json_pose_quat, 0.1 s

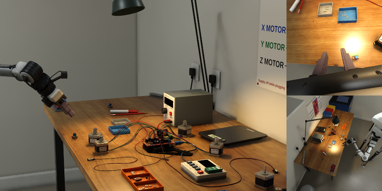R 599 -292 90, 50 -39 -77, -61 -79 1, 34. Base. Camera -990 -1171 548, 92 33 -21, 34 -94 0
{"arm": {"position": [0.599, -0.292, 0.090], "rotation": [0.111, 0.892, -0.301, 0.319], "gripper": 0.034}, "base": [0.000, 0.000, 0.000]}

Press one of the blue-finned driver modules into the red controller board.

{"arm": {"position": [0.549, -0.306, 0.087], "rotation": [0.107, 0.896, -0.289, 0.320]}}
